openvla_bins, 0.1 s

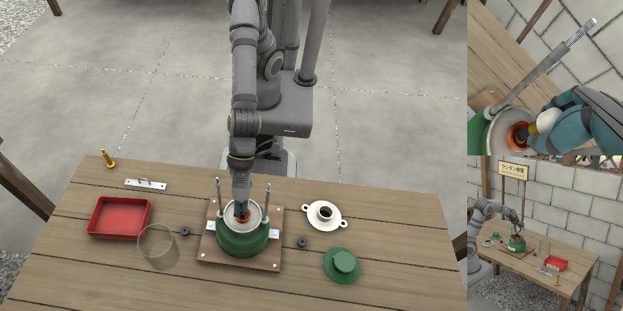R 23 126 773, 2 60 80, -16 79 -59, 21, tips 13 21 105, 18 55 106, 4 55 105. Base. Camera 868, -2 -60 -80

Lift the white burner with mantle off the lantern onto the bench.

128 128 128 128 128 128 37 128 129 128 128 127 128 128 127 128 128 128 128
